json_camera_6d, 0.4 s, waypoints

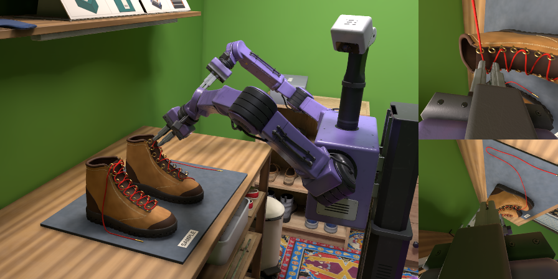R -24 -211 1683, -66 73 -17, 73 68 7, 3. L -162 2 1373, -69 56 46, 60 80 -7, 12. Base. Camera 671, 4 -94 -34
{"right": {"position": [-0.024, -0.211, 1.683], "rotation": [-0.164, 0.081, 0.983, 0.734, 0.676, 0.067], "gripper": 0.003}, "left": {"position": [-0.162, 0.002, 1.373], "rotation": [0.407, -0.223, 0.886, 0.596, 0.799, -0.073], "gripper": 0.012}, "base": [0.000, 0.000, 0.000]}

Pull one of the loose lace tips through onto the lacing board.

{"right": {"position": [-0.085, -0.145, 1.632], "rotation": [-0.275, -0.216, 0.937, 0.719, 0.601, 0.349], "gripper": 0.000}, "left": {"position": [-0.082, -0.018, 1.326], "rotation": [0.518, 0.105, 0.849, 0.658, 0.585, -0.474], "gripper": 0.012}, "base": [0.000, 0.000, 0.000]}
